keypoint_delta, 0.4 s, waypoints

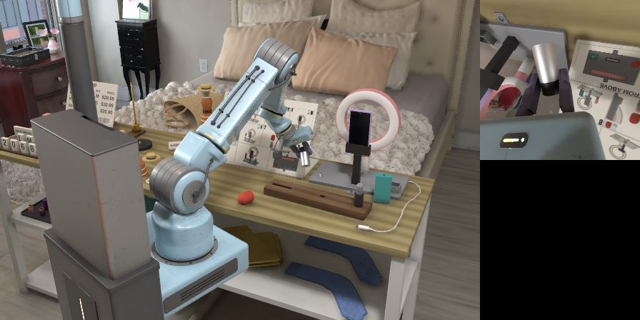R 185 721 1602, 50 85 14, -82 42 38, 29. Base. Camera 827, -1 42 91, 100 2 0

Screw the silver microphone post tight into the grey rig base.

R517514500507483530564452523 B500500500
